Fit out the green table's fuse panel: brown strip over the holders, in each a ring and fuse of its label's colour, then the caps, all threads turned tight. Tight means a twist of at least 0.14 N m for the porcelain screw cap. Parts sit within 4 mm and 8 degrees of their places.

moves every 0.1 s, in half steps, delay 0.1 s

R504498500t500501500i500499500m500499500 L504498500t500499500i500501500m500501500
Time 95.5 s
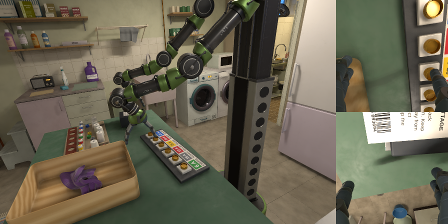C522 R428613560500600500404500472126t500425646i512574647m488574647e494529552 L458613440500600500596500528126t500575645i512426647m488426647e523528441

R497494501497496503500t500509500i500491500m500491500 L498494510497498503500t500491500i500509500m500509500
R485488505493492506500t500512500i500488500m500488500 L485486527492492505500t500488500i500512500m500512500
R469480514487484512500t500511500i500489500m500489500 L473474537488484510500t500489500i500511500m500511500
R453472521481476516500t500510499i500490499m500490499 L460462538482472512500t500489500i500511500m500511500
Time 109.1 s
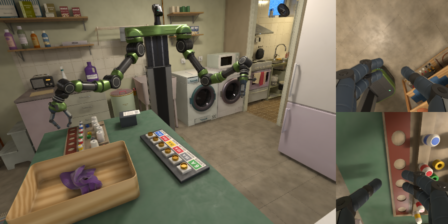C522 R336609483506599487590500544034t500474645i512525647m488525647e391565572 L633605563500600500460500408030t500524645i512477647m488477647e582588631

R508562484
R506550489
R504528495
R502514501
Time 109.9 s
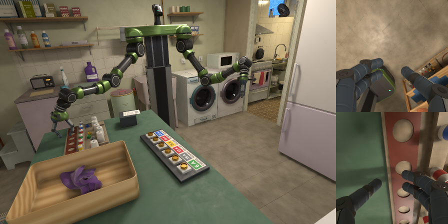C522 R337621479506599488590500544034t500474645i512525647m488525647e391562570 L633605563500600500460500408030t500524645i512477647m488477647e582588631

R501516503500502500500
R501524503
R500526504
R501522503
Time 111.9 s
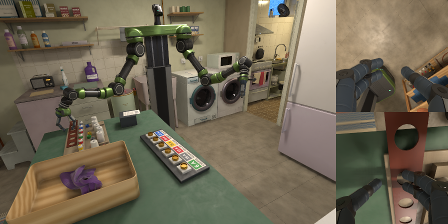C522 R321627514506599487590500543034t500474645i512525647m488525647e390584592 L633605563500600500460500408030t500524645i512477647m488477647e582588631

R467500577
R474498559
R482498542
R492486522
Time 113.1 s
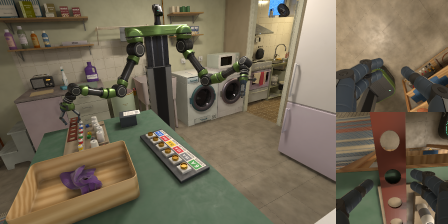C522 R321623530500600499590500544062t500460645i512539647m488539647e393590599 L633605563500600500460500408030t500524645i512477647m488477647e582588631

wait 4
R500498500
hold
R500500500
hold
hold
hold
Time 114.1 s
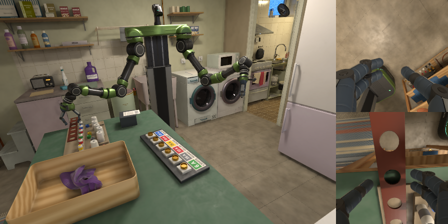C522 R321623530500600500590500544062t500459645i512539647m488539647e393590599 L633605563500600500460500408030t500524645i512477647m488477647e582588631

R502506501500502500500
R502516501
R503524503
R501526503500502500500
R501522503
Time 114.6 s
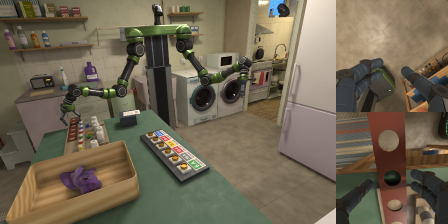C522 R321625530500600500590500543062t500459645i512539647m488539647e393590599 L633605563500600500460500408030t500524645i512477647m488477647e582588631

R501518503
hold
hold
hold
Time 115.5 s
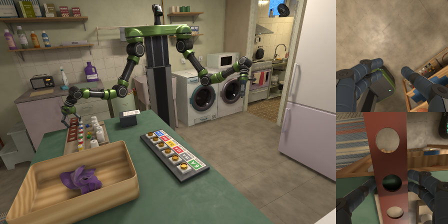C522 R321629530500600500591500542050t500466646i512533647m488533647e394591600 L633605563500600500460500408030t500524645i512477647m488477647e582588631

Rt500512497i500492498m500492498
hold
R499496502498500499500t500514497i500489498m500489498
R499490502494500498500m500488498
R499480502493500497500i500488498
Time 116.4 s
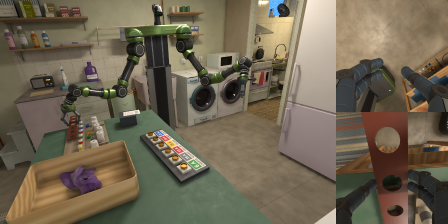C522 R321625530502600495591500542049t500467645i512533647m488533647e393591601 L633605563500600500460500408030t500524645i512477647m488477647e582588631

hold
hold
R501498503
hold
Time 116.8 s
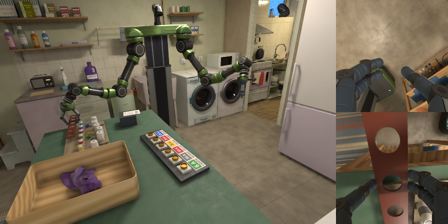C522 R321623530502600495591500542049t500467645i512533647m488533647e393591601 L633605563500600500460500408030t500524645i512477647m488477647e582588631

hold
R501482503
R501462503
R502432501
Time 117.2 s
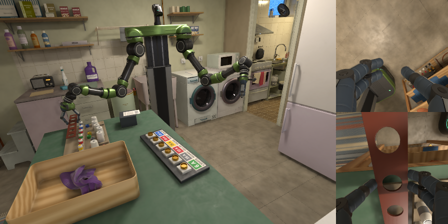C522 R321622530502600495591500542049t500467645i512533647m488533647e393591601 L633605563500600500460500408030t500524645i512477647m488477647e582588631

R507410503
R535400504501496498500
R568408506501490498500
R603434511501484498500
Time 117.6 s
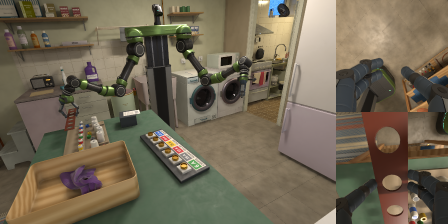C522 R324608530503600495590500543049t500467645i512533647m488533647e391589598 L633605563500600500460500408030t500524645i512477647m488477647e582588631

R624460512501478498500
R634480512501476498500
R636492513501476498500
R638496513501478498500
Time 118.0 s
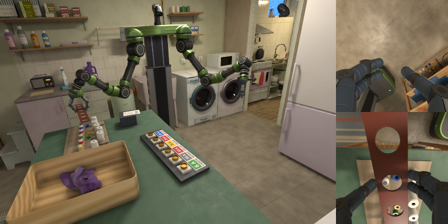C522 R344601532503600495584500554049t500467645i512533647m488533647e399593600 L633605563500600500460500408030t500524645i512477647m488477647e582588631

R638498513501478498500
R638498513501478498500
R638498513501478498500
R638498513501478496500
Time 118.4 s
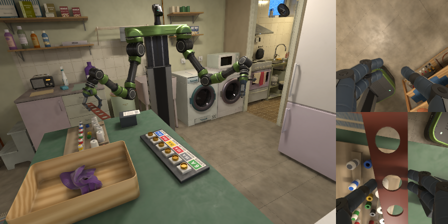C522 R367601533504600496577499564049t500467645i512533647m488533647e410599604 L633605563500600500460500408030t500524645i512477647m488477647e582588631

R636498513501476496500
R636498513501476498500
R636498513501478498500
R636498513501478498500
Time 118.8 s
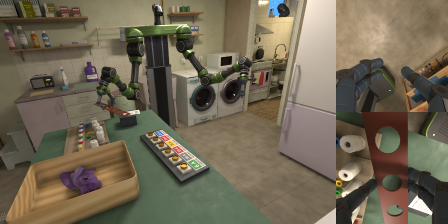C522 R391601535505600497567499574049t500467645i512533647m488533647e419603609 L633605563500600500460500408030t500524645i512477647m488477647e582588631

R636496513501478496500
R634496512501478498500
R634496512501478498500
R634498512501478498500
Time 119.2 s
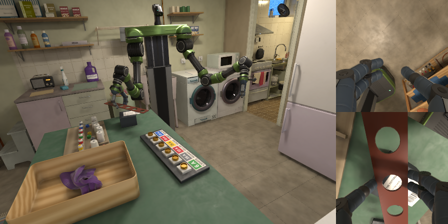C522 R414600537506600498558498582049t500467645i512533647m488533647e427605613 L633605563500600500460500408030t500524645i512477647m488477647e582588631

R632496511501478496500
R625498513501478496500
R612498510501482498500
R586498509501486498500
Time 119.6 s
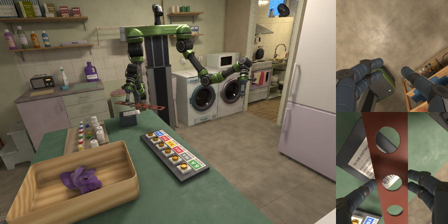C522 R436600539506600500547497588049t500467645i512533647m488533647e434605614 L633605563500600500460500408030t500524645i512477647m488477647e582588631

R562498506501490498500
R533498504
R514498503
hold
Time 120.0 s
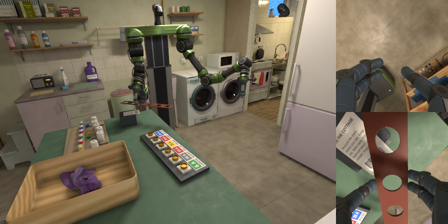C522 R447600539507600501542497591049t500467645i512533647m488533647e437605614 L633605563500600500460500408030t500524645i512477647m488477647e582588631

hold
hold
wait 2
R496500500
hold
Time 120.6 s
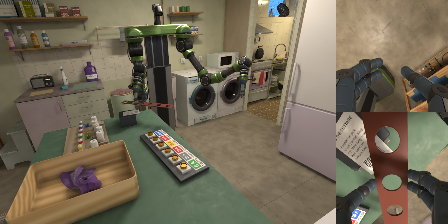C522 R447600540507600501541497591049t500467645i512533647m488533647e437605614 L633605563500600500460500408030t500524645i512477647m488477647e582588631

hold
hold
hold
B501501499
B504504495
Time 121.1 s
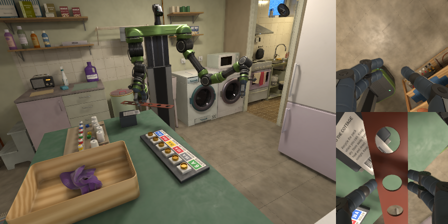C522 R447600539507600501541497591049t500467645i512533647m488533647e437605614 L633605563500600500460500408030t500524645i512477647m488477647e582588631

B508509490
B512514484
B516519478
R502498501 B521523472
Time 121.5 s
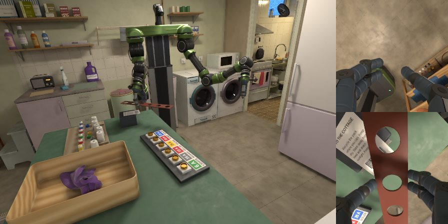C522 R446600539507600500544496590049t500467645i512533647m488533647e439605613 L633605557500600500457500410030t500524645i512477647m488477647e585588626

B525527468
B528531463
B532535458
B535538453
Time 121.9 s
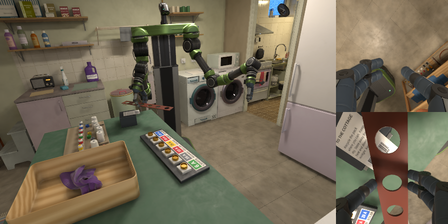C522 R447600535507600500552496585049t500467645i512533647m488533647e447605610 L635605536500600500449500414030t500524645i512477647m488477647e593588610

B539541450
B541544446
B544547443
B547549440
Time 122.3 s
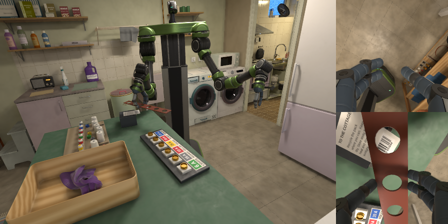C522 R448600530507600499564497577049t500467645i512533647m488533647e459605604 L634605504500600500437500422030t500524645i512477647m488477647e603588582

B549551438
B550552435
B551553434
B553554433
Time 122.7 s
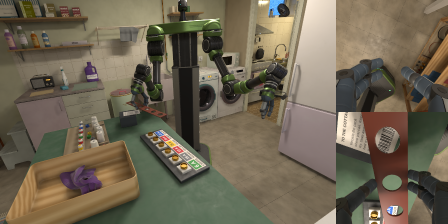C522 R448600523507600497577497564049t500467645i512533647m488533647e472605595 L626606464500600500424500435030t500524645i512477647m488477647e610588547

B553555433
B553555432
B553554432
B552554433
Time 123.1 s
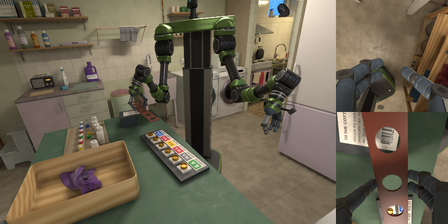C522 R446600516506600496588497548049t500467645i512533647m488533647e483605582 L609606423500600500413500451030t500524645i512477647m488477647e609588507

B550553435
B549551437
B547549439
B545547442
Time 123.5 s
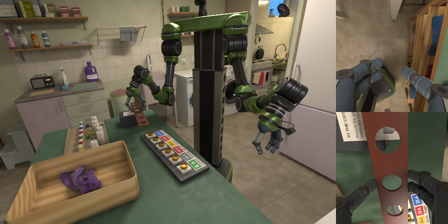C522 R443600510505600495595497530049t500467645i512533647m488533647e492605567 L585606387500600500405500469030t500524645i512477647m488477647e602588470

B542545445
B540542449
B536539453
B533536457
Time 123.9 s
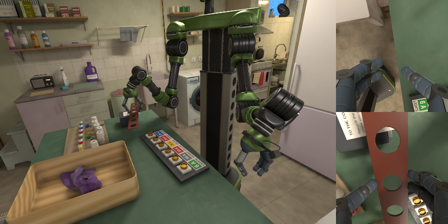C522 R439600505504600494599497514049t500467645i512533647m488533647e497605553 L559606360500600500401500485030t500524645i512477647m488477647e589588440

B529532461
B526528466
B522524471
B517520477
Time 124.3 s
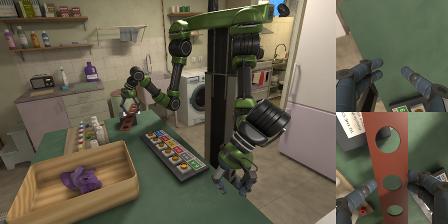C522 R436600502504600494600497502049t500467645i512533647m488533647e500605543 L539606344500600500400500496030t500524645i512477647m488477647e578588420

B513515482
B509510488
B505505493
hold
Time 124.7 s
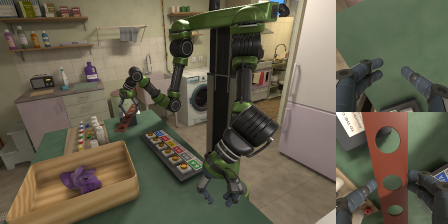C522 R435600500503600494600497497049t500467645i512533647m488533647e500605538 L528606337500600500400500502030t500524645i512477647m488477647e571588411

hold
hold
hold
hold
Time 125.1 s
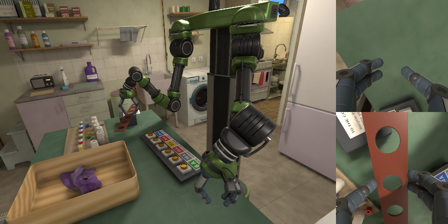C522 R435600501503600494600497496049t500467645i512533647m488533647e500605538 L527605338500600500400500502030t500524645i512477647m488477647e571588410

R510498490
R520496478500498500500
R540500458499490501500
R554508439499482501500
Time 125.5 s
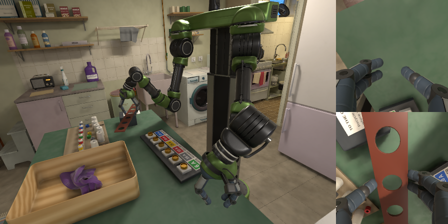C522 R436600499503600494600496497049t500467645i512533647m488533647e501605537 L527605337500600500400500502030t500524645i512477647m488477647e571588410

R568516421499474501500
R576522410499472501500
R580526405499472501500
R582528404499472501500
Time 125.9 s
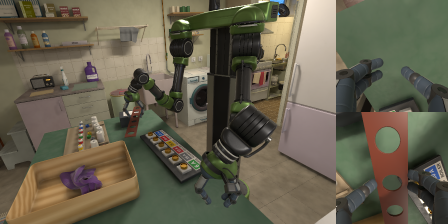C522 R446602487503600494600498509049t500467645i512533647m488533647e505606536 L528605337500600500400500502030t500524645i512477647m488477647e571588410

R584528404499472501500
R584526404499472501500
R584526404499472501500
R582526404499472501500
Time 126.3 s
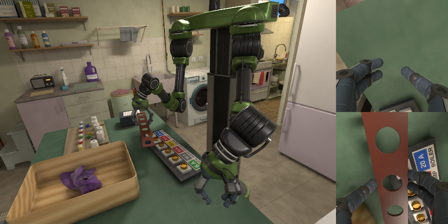C522 R460607470503600495597499525049t500467645i512533647m488533647e511606534 L527605337500600500400500502030t500524645i512477647m488477647e571588410

R582528404497470500500
R580530405497470500500
R575532414497474500500
R565534424500478500500
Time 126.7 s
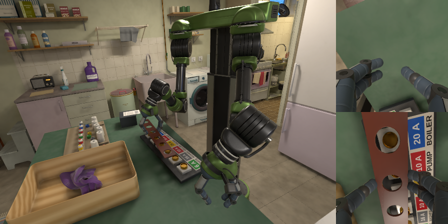C522 R474612453502600495591500541049t500467645i512533647m488533647e514606529 L528605337500600500400500502030t500524645i512477647m488477647e571588410

R546534447499486499500
R527532471
R511522488
hold
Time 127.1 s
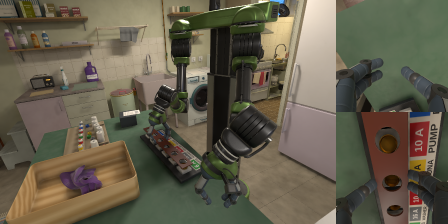C522 R483618442503600496586500550049t500467645i512533647m488533647e516605526 L528606337500600500400500502030t500524645i512477647m488477647e571588410

hold
hold
hold
hold
R499500501497500500500
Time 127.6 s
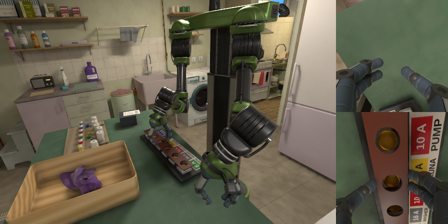C522 R483620442503600495586500550049t500467645i512533647m488533647e516605527 L528605337500600500400500502030t500524645i512477647m488477647e571588410

R499504501
R499508501
R500510503
R500512503
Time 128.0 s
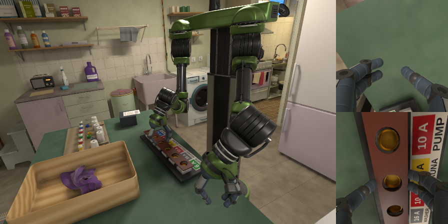C522 R483621441503600494586500551049t500467645i512533647m488533647e516605527 L527605337500600500400500502030t500524645i512477647m488477647e571588410

R500512503
R500512503
R500510503
R500506503
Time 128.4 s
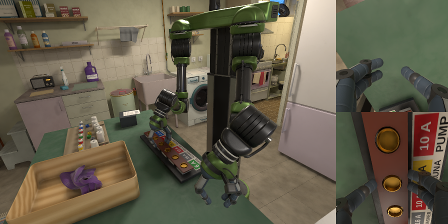C522 R483623442503600494586500551049t500467645i512533647m488533647e516606529 L528605337500600500400500502030t500524645i512477647m488477647e571588410

hold
R500500503
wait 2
Rt500506499i500494499m500494499
Rt500499500i500499500m500499500
Rt500498500i500502500m500502500
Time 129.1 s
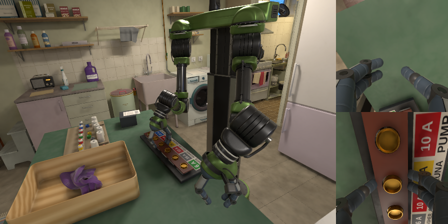C522 R483624442503600494586500550049t500467645i512533647m488533647e516606529 L527605337500600500400500502030t500524645i512477647m488477647e571588410

Rt500498500i500503500m500503500
Rt500497500i500504500m500504500
Rt500496500i500505500m500505500
hold
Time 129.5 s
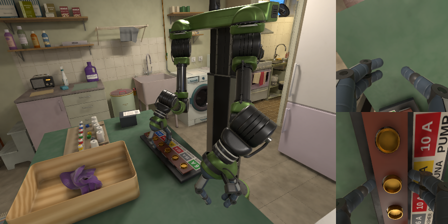C522 R483624442503600494586500550056t500463645i512536647m488536647e516606529 L527605337500600500400500502030t500524645i512477647m488477647e571588410

hold
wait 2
R500494503501500501500
R500484503
R501468501506500503500
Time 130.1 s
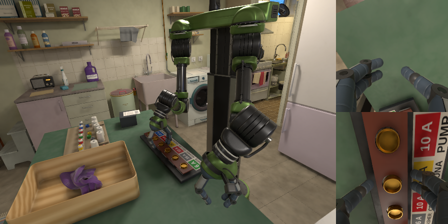C522 R483623442503600495586500550061t500460645i512539647m488539647e516606529 L527605337500600500400500502030t500524645i512477647m488477647e571588410

R501452501507500504500
R501448501509500505500
R501454501507500504500
R501468501
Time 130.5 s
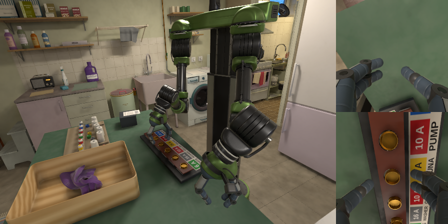C522 R483616441501600498586500550061t500460645i512539647m488539647e516604525 L528605337500600500400500502030t500524645i512477647m488477647e571588410

hold
hold
hold
hold
R483498506500506500500t500508500i500492500m500491500
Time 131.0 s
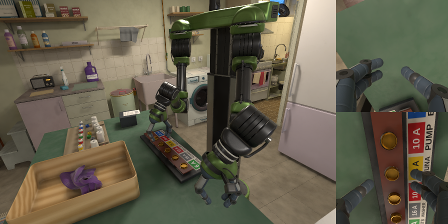C522 R483613441500600500586500550061t500460645i512539647m488539647e515603522 L527605337500600500400500502030t500524645i512477647m488477647e571588410

R465496508500514500500t500512500i500488500m500488500
R434494512500526500500t500512500i500488500m500488500
R413492514500536500500t500501500i500499500m500498500
R394490516500542500500t500505499i500496499m500495499
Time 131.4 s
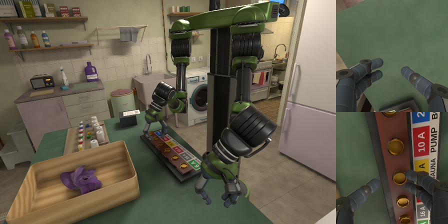C522 R476613442500600500591500542040t500471645i512529647m488528647e513603521 L528605337500600500400500502030t500524645i512477647m488477647e571588410

R387490518500546500500t500503500i500496500m500495500
R383488517500546503500t500504499i500496499m500496499
R383488517500546503500t500508498i500493498m500493498
R382488518500546503500t500501500i500499500m500498500
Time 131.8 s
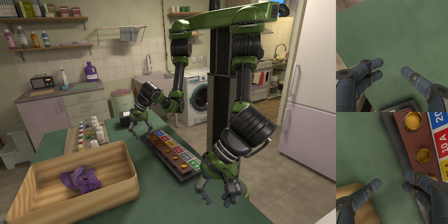C522 R457611445500600500599500517034t500474645i512526646m488524647e506600516 L527605337500600500400500502030t500524645i512477647m488477647e571588410

R382488518499546501500t500504499i500497499m500496499
R383488520500548500500t500498501i500500501m500502501
R385488518500548500500t500502500i500498500m500498500
R385488518501548501500t500498501i500500501m500502501
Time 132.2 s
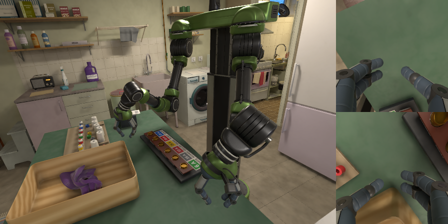C522 R437610447501600500599500489028t500477644i512523646m488522646e497595511 L527605337500600500400500502030t500524645i512477647m488477647e571588410

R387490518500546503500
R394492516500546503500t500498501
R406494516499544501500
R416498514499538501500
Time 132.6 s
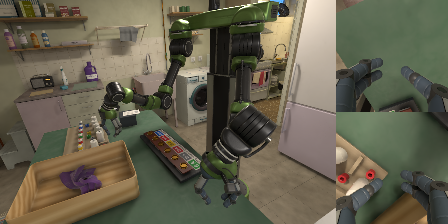C522 R418608450500600501593500463030t500476645i512523647m488523647e486587506 L527605337500600500400500502030t500524645i512477647m488477647e571588410

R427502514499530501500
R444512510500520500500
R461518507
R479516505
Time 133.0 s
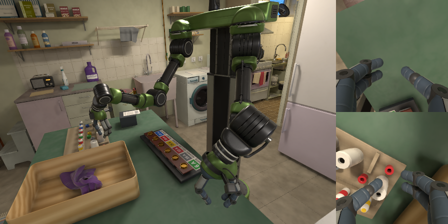C522 R406610451500600500585500448031t500475646i512523647m488523647e477580503 L527605337500600500400500502030t500524645i512477647m488477647e571588410

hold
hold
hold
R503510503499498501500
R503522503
